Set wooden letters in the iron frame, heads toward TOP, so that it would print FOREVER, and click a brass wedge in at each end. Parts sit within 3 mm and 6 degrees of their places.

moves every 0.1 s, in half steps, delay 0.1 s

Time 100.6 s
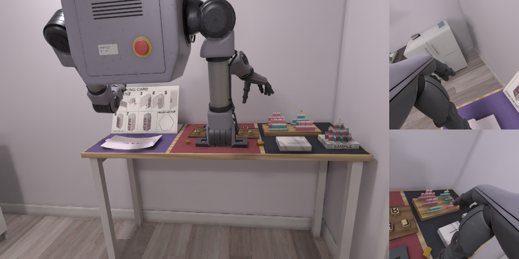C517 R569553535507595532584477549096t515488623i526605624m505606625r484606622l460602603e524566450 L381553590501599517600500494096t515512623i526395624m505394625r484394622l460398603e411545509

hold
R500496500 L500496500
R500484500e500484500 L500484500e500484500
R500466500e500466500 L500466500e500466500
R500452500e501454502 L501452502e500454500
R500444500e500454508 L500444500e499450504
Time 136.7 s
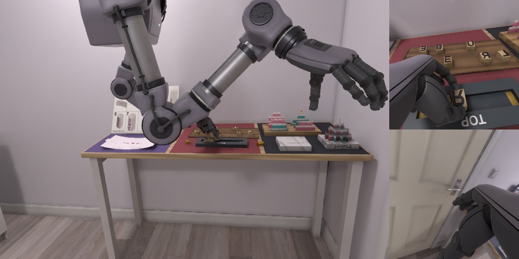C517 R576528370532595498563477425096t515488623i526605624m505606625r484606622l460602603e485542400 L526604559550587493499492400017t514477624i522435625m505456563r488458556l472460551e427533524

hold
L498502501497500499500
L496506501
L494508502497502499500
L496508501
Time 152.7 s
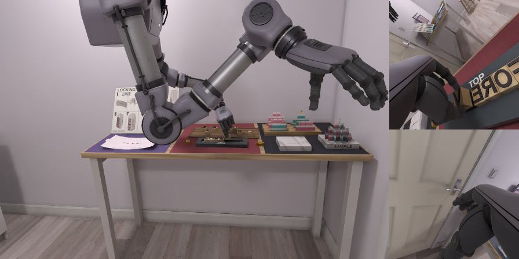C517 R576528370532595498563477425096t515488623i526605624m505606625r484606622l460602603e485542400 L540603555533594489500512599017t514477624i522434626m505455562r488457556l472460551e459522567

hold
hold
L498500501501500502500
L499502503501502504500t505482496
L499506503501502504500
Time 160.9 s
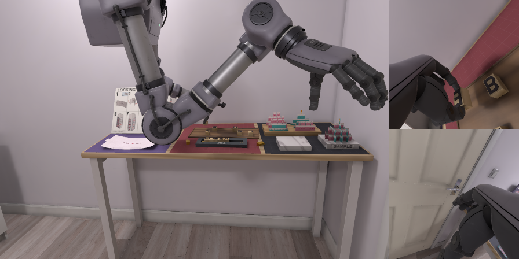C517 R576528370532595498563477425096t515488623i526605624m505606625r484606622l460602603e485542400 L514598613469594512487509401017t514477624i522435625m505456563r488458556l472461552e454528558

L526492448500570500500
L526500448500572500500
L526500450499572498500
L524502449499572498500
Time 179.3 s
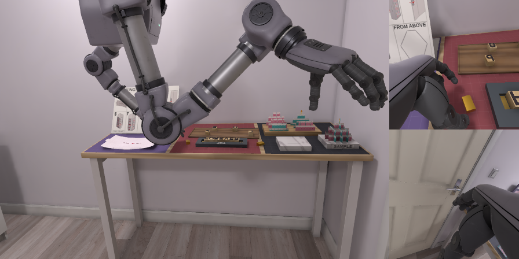C517 R576528370532595498563477425096t515488623i526605624m505606625r484606622l460602603e485542400 L482602565549587502516493402040t515491624i524416625m505456574r489460566l473462559e400508531

L505520503
L503506501500498500500
L500500500
hold
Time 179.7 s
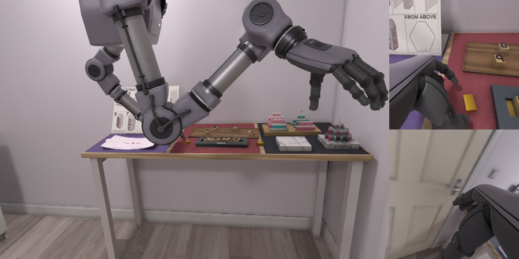C517 R576528370532595498563477425096t515488623i526605624m505606625r484606622l460602603e485542400 L482605565551586507526493404040t515491624i524416625m505456574r489460566l473462559e402513528

L502502499t500498500i500502500
L506510500t500495500i499506500
L513520502t500492500i499509500
L520528502497500499500t500490500i499510500
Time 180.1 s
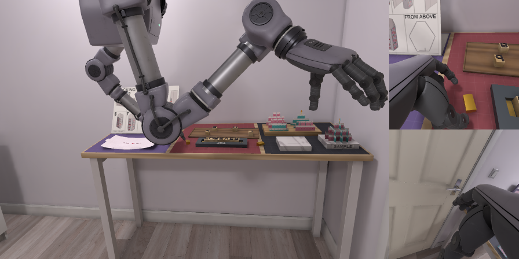C517 R576528370532595498563477425096t515488623i526605624m505606625r484606622l460602603e485542400 L482606565551586507525493404037t515490624i524419625m505456574r489460566l473462559e403513527

L520530502t500491500i499510500
L515524502t500492500i499510500
L511518501t500492500i499504500
L507510502t500502500
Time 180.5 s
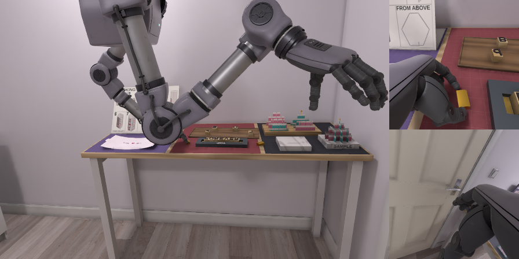C517 R576528370532595498563477425096t515488623i526605624m505606625r484606622l460602603e485542400 L486612566551586506525492404020t515479624i522432625m505456574r489460566l473462559e407518527

Lt501496499i500506498m500500499r500500499l500500499
Lt501490498i499513496m500500497r500500497l500500497
Lt502485496i499515495
Lt501485497m500500497r500500497l500500498
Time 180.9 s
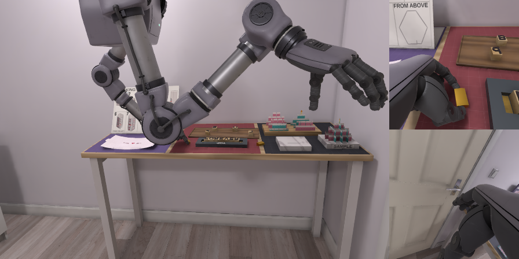C517 R576528370532595498563477425096t515488623i526605624m505606625r484606622l460602603e485542400 L487613566551586506525492404017t515477624i522434625m505456573r489460565l473462558e408519527

Lt502484497i499515496m500500497r500500497l500500498
Lm500500497l500500498
Lm500500497r500500497l500500498
Li499516495m500500497l500499498
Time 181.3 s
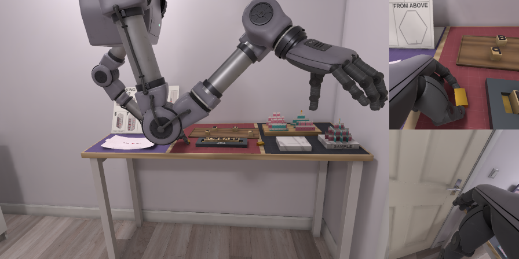C517 R576528370532595498563477425096t515488623i526605624m505606625r484606622l460602603e485542400 L487613566551586506525492404016t514476624i522434625m505456569r489460561l473462555e408519527

Lm500500497r500499497l500499498
L500498500
L500486500m500500497r500499498l500499498
L500468500
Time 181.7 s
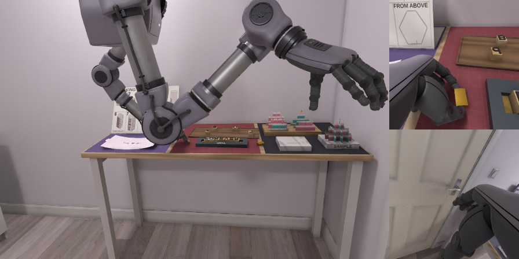C517 R576528370532595498563477425096t515488623i526605624m505606625r484606622l460602603e485542400 L487613566551586506525492404016t514476624i522435625m505456565r488459558l473461553e408519527

L502440499501500504500
L506422500501500510500t504484496m500499499r500499499l500499499
L523426499499504532500
L537446499498510555500
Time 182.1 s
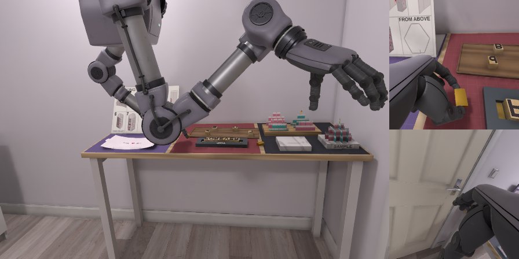C517 R576528370532595498563477425096t515488623i526605624m505606625r484606622l460602603e485542400 L487602566548587507526493404016t514476624i522435625m505456563r488458556l472460551e404514528

L550470493499514570500
L550488493500514573500
L551498490500512575500
L550500493502510575500
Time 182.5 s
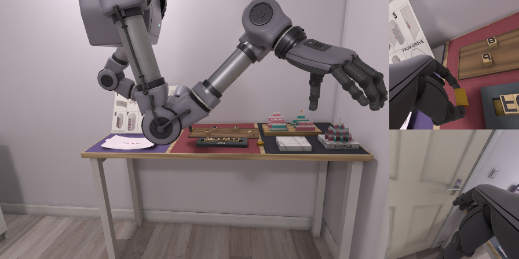C517 R576528370532595498563477425096t515488623i526605624m505606625r484606622l460602603e485542400 L494595565507600504518502402017t514476624i522435625m505455562r488457556l472460551e417526527

L551502490505512576500
L553504490507512575500
L551506490509512575500
L550508491510512572500
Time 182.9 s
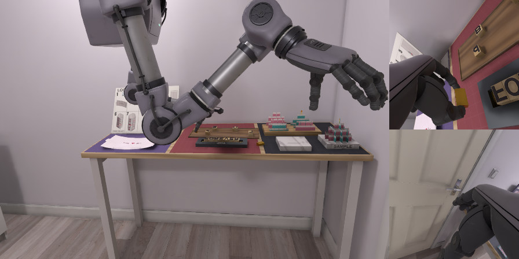C517 R576528370532595498562477425096t515488623i526605624m505606625r484606622l460602603e485542400 L502595563457590508506512401017t515476624i522435625m505455562r488457556l472460551e445540520

L545520490510512566500
L537534491510510558500
L523540493507506537500
L510536497503504518500
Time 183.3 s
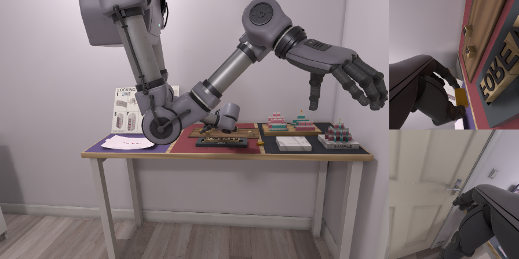C517 R576528370532595498562477425096t515488623i526605624m505606625r484606622l460602603e485542400 L510598562421559518491519402017t515476624i522435625m505455562r488457556l472460551e472543514

L500524500
hold
hold
hold
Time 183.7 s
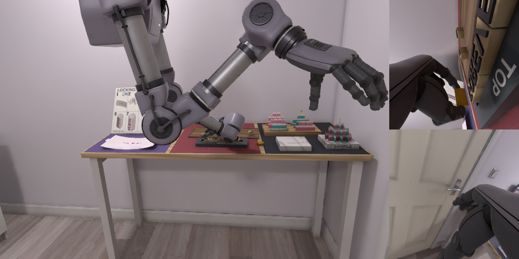C517 R576528370532595498563477425096t515488623i526605624m505606625r484606622l460602603e485542400 L511602561417552521488519403017t515477624i522435625m505455562r488457556l472460551e478542513

L500502500
L499506503
L499508503497500499500
L499510503
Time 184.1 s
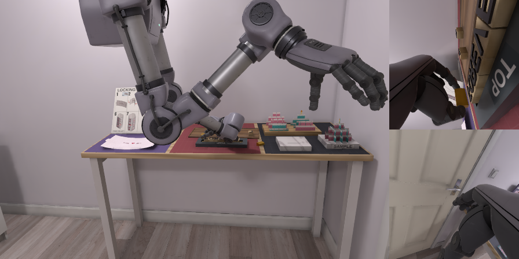C517 R576528370532595498563477425096t515488623i526605624m505606625r484606622l460602603e485542400 L511603561417552521488519403017t515477624i522435625m505455562r488457556l472460551e478542513

L500510500
L500510500
L500510500
L500512500
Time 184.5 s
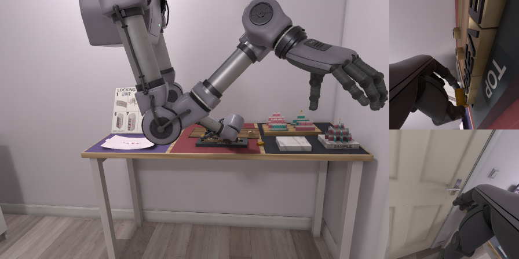C517 R576528370532595498563477425096t515488623i526605624m505606625r484606622l460602603e485542400 L510605562418553520488518402017t515477624i522435625m505455562r488457556l472460551e479542513

L500512500
L500510500
L500510500
hold
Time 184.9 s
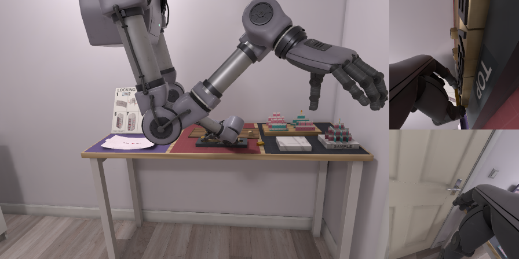C517 R576528370532595498563477425096t515488623i526605624m505606625r484606622l460602603e485542400 L510607562418553520488518402017t515477624i522435625m505455562r488457556l472460551e481542513

L502504499
hold
hold
hold
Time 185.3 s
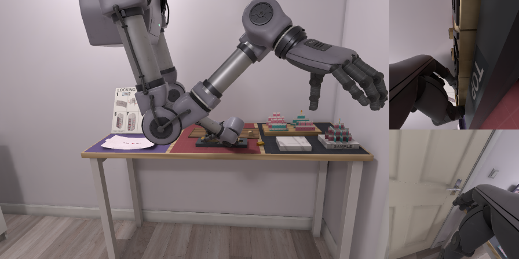C517 R576528370532595498563477425096t515488623i526605624m505606625r484606622l460602603e485542400 L511608562417553520488518402016t514476624i522435625m505455562r488457556l472460551e481542513

L500500500501500502500t502492499i500508498
Lt501500500i500501500
L500502500t500501500i500499500
hold
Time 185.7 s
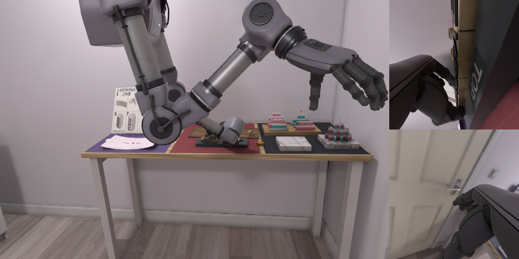C517 R576528370532595498563477425096t515488623i526605624m505606625r484606622l460602603e485542400 L511608562417552520488518402018t514477624i522434626m505455562r488457556l472460551e482541513

Lt500501500i500499500
L500498500
L498486501497500490500t501506500i500495500m500500501
L495472497495500478500t502509500i501491500m500501505r500502505l500501504
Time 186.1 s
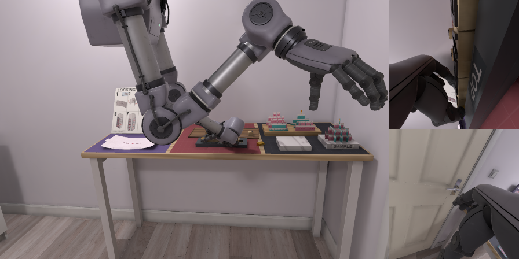C517 R576528370532595498563477425096t515488623i526605624m505606625r484606622l460602603e485542400 L511608562417553520488518402020t513479624i522432626m505455562r488457556l472460551e482541513

L490468488493500463500t501510500i501488500m500502507r500501505
L486472475491500450500t501510500i501489500m500501507r500500506l500501504
L482482464489500445500t500509500i501490500m500500506r500501505l500501504
L481490460490500447500t500505500m500499504r500501505l500501504
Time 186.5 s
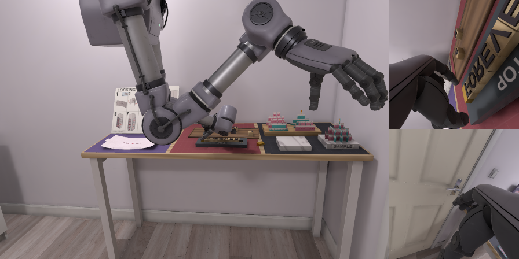C517 R576528370532595498563477425096t515488623i526605624m505606625r484606622l460602603e485542400 L509603558436575516493515401038t515491624i524418626m505457570r488459562l473461555e466543512

L485496467491498457500r500501503l500501503
L491498478496498472500m500500502l500501502
L497498490498500486500m500500501
L498500494498500494500
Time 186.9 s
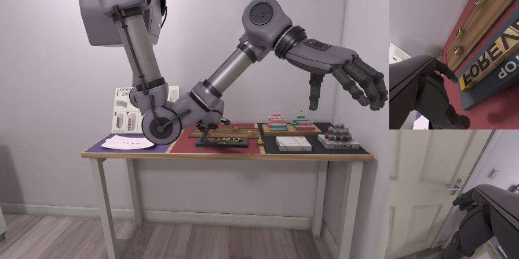C517 R576528370532595498563477425096t515488623i526605624m505606625r484606622l460602603e485542400 L507603552459590511497511401044t515494624i524413626m505457574r489460566l473462559e450541508

hold
hold
L500506500501500502500
L503512501
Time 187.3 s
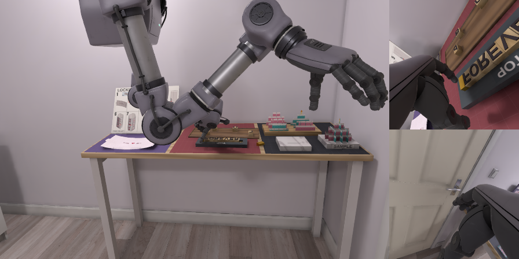C517 R576528370532595498563477425096t515488623i526605624m505606625r484606622l460602603e485542400 L507603552460591511497510401044t515494624i524413626m505456574r489460566l473462559e448541507

L503516501
L502516499
L500518500
L499524498
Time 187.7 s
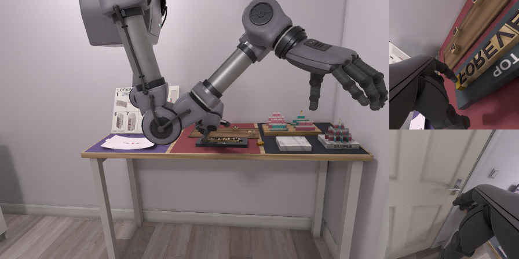C517 R576528370532595498563477425096t515488623i526605624m505606625r484606622l460602603e485542400 L508606552459591511497511401045t515494624i524413626m505456574r489460566l473462559e450541507

L499532496
L496538495
L498538494
hold
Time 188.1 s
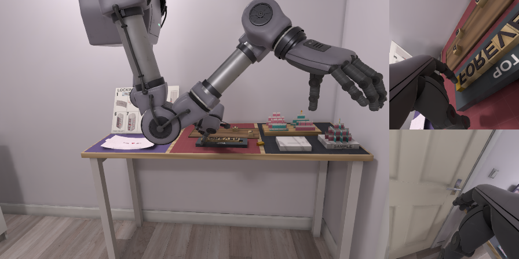C517 R576528370532595498563477425096t515488623i526605624m505606625r484606622l460602603e484541400 L508606552460590516498516401043t515494624i524416625m505456574r489460566l473462559e450541507

Li500497501
Li500496501
L499532496t501499500i500502501
L499524496t500495500i499506501
L499512498t500492500
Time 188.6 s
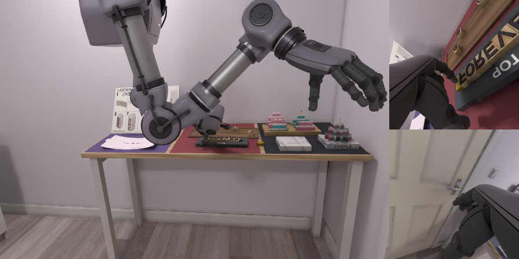C517 R576528370532595498563477425096t515488623i526605624m505606625r484606622l460602603e485542400 L508607552460590517498518402043t515494624i524415624m505456574r489460566l473462559e451541506

L500496500t500490500i499506501
L500484508t500492500
L503484524t500499500
L504492541t500500501i500505500
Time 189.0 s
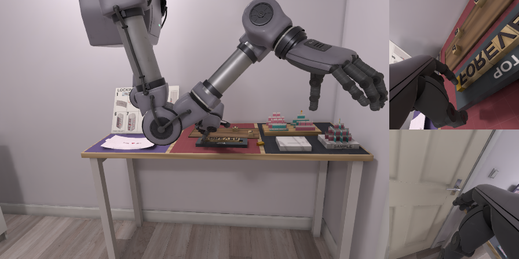C517 R576528370532595498563477425096t515488623i526605624m505606625r484606622l460602603e485542400 L508605553459591513498513401031t515484624i523420626m505456574r489460566l473462559e450542508

L505502544t500499500
L506510540t501499500
L504518526t501491499i500508499m500500498r500500498l500500499
L500522508t500498500i500502500m500500501r500500501l500500501
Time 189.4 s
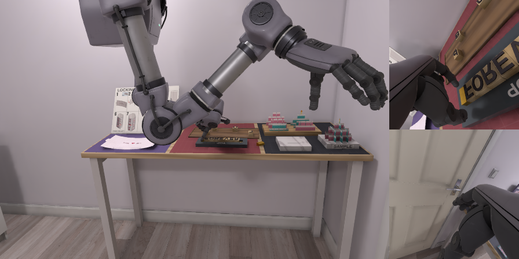C517 R576528370532595498563477425096t515488623i526605624m505606625r484606622l460602603e485542400 L509605561459591511497511401027t515483625i523425626m505456574r489460566l473462559e451541516

L499516498t499501500i500498500m500500501r500500501
Ll500500501
hold
Lt501504500
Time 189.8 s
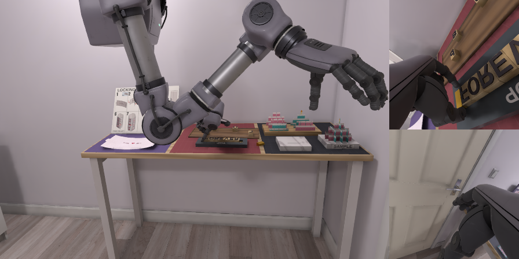C517 R576528370532595498563477425096t515488623i526605624m505606625r484606622l460602603e485542400 L509608562459591511497511401024t514480624i523426625m505456574r489460566l473462560e452542516

Lt501500500i500501500
Lt501496500i500505500
Li499508500
Li500504500
L498502501t501496500i499504500
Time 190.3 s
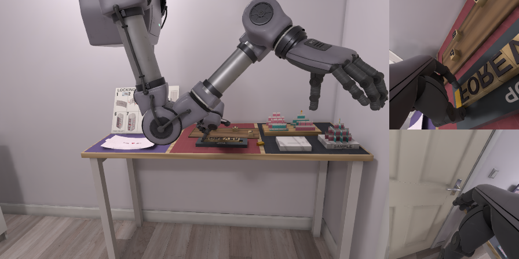C517 R576528370532595498563477425096t515488623i526605624m505606625r484606622l460602603e485542400 L509608562459591511497510401021t514479624i523430625m505456574r489460566l473462560e452542516

Li499504500
Lt501498500i500501500l500500499
Lt502493499i500505498m500500498r500500498l500500498
Lt502487498i499510497m500500497r500500497l500500497
Lt502486497i499512497m500500497r500500497
Lt502485497i499512497m500500497r500500497l500500498
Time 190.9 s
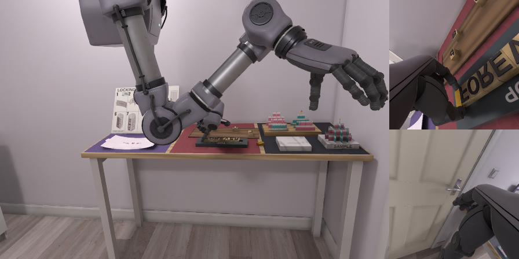C517 R576528370532595498563477425096t515488623i526605624m505606625r484606622l460602603e485542400 L509608562459591511497510401017t514477624i522434625m505456573r489460564l473462558e452542516

L498500501i499513497m500500497r500500497l500500498
L498498501i499513496m500500497r500500497l500500498
Lt502487498i499511497m500500497r500500497l500500498
L498496501t502492498i500506498m500500497r500499497l500500498
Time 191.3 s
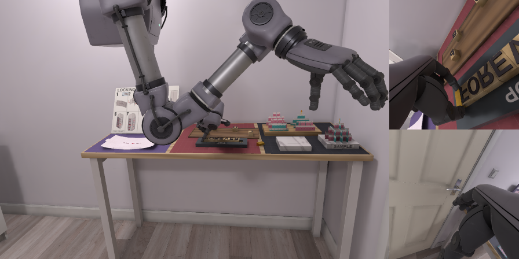C517 R576528370532595498563477425096t515488623i526605624m505606625r484606622l460602603e485542400 L509608562459591511497510401016t514477624i522435625m505456568r489460560l473462555e451542516

Lt502490498i500508498m500500497r500499497l500499498
Lt501488497i499509497m500500497l500499498
Lt501487497i499511496m500500497r500499498l500499498
Lt501486497i499513496m500499498
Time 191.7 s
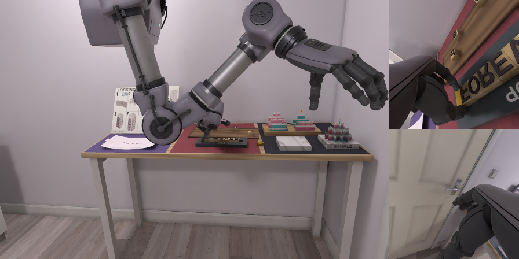C517 R576528370532595498563477425096t515488623i526605624m505606625r484606622l460602603e485542400 L509607562459591511497510401017t514477624i522434625m505456564r488459557l473461553e451542516

L500500500t501485497r500498499l500499499
hold
Ll500499499
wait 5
Lt501487497
L501498502501500502500t501494499i500506499
L501498502501500504500t501500500i500499500
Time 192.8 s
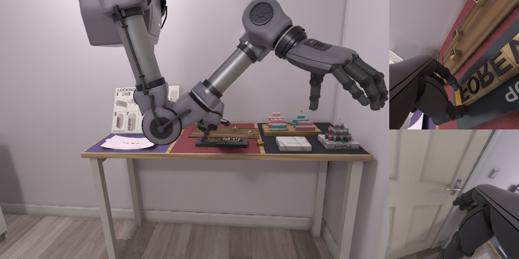C517 R576528370532595498563477425096t515488623i526605624m505606625r484606622l460602603e485542400 L509608562459591511497511401017t514476624i522434625m505455563r488457555l472460551e451542516

Lt500501500
Li500499500
Lt500500499i500499500
L498498501t500501500i500498500
L498496501499500498500t500504500i501494500m500500501r500501501l500500501
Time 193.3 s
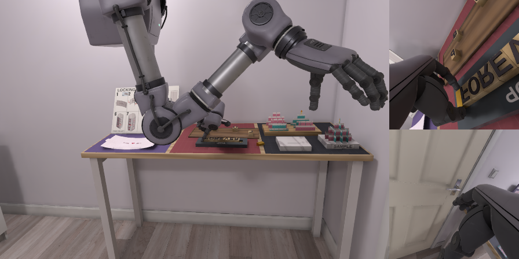C517 R576528370532595498563477425096t515488623i526605624m505606625r484606622l460602603e485542400 L509607562458590511497511401020t514479624i522432625m505455563r488457555l472460551e452542516

L500494500t501508500i501491500m500501505r500502505l500501504
L500486500499500498500t501509500i501489500m500502507r500503506l500501504
L502474499499502498500t501508500i501490500m500501507r500502507l500501505
L513456500498506492500t500505500m500500506r500501505l500501504
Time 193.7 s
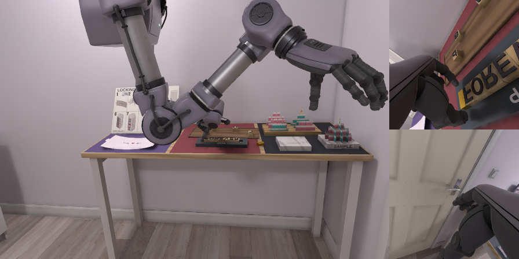C517 R576528370532595498563477425096t515488623i526605624m505606625r484606622l460602603e485542400 L509605562459590511497511401033t515487624i523421626m505457569r489460561l473461554e451541516

L530446497495512485500r500500504l500501504
L557462495491524471500
L582484493487534458500m500500501
L592502494483540453500
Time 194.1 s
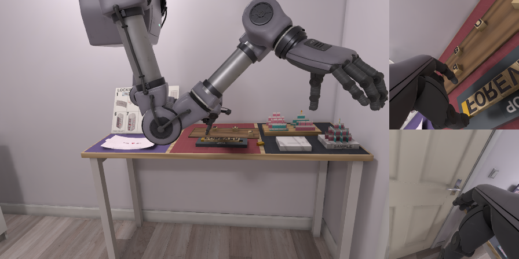C517 R576528370532595498563477425096t515488623i526605624m505606625r484606622l460602603e485542400 L518597561474596511486507401039t515491624i524417626m505457573r489460566l473462559e448541517

L599506494478542450500
L601508496473542452500
L600510498471540454500
L602512500467542456500
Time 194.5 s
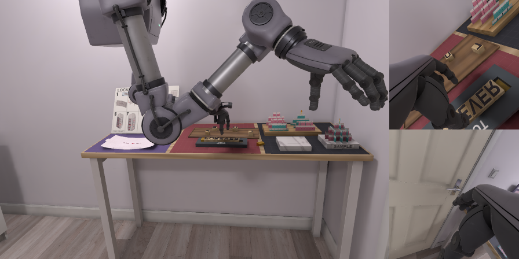C517 R576528370532595498563477425096t515488623i526605624m505606625r484606622l460602603e485542400 L539598560508600497460501409039t515491624i524417626m505457574r489460566l473462559e445539523

L604512497464542459500
L604512499461542462500
L604514499458540465500
L593520496462534472500
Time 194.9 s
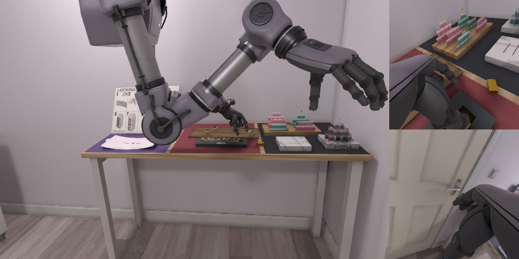C517 R576528370532595498563477425096t515488623i526605624m505606625r484606622l460602603e485542400 L561601557528590467434494425039t515491624i524417626m505457574r489460566l473462559e451538536

L579524490470526478500
L552528486481516487500
L529524487492506494500
L510516491
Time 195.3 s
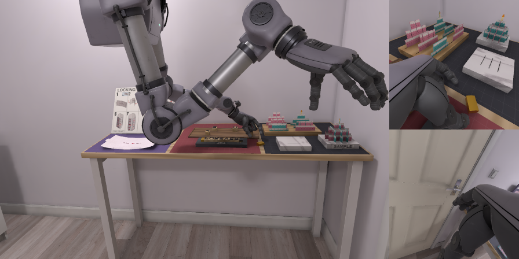C517 R576528370532595498563477425096t515488623i526605624m505606625r484606622l460602603e485542400 L575605554532578447422491439039t515491624i524417626m505457574r489460566l473462559e466537542

hold
hold
hold
L504510492t500499500i500502500
